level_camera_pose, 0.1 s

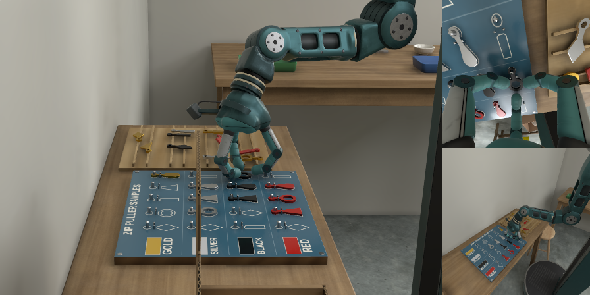R 50 484 1250, 4 100 0, 66 -2 75, 27, tips 0 -21 136, 19 11 137, -19 11 136. Base. Camera 1302, 1 33 95, 100 -2 0
R512621562504600500566498575027t500500500i500500500m500500500 B500500500

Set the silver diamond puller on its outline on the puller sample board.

R512617562504600500566498575027
